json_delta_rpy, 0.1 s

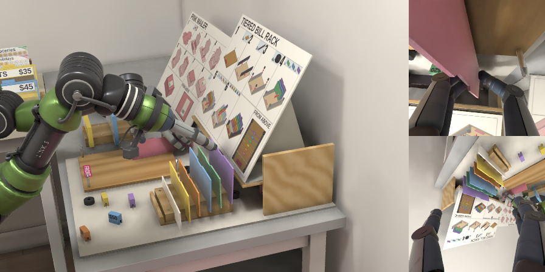R 570 -345 240, 50 50 -70, -71 71 0, 126, tips 0 -75 146, 12 74 147, -12 74 147. L 687 69 35, 59 -8 -80, 10 99 -3, 0, tips 0 10 144, 12 -9 145, -12 -5 146. Base. Camera 352 -1324 691, 25 88 -41, 95 -29 -5

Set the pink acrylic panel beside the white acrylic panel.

{"left": {"grip": 0.03, "thumb": {"thumb_x": 0.0, "thumb_y": 1.5, "thumb_z": 0.1}, "index": {"index_x": 0.0, "index_y": -1.5, "index_z": 0.0}, "middle": {"middle_x": 0.0, "middle_y": -1.5, "middle_z": 0.2}}}
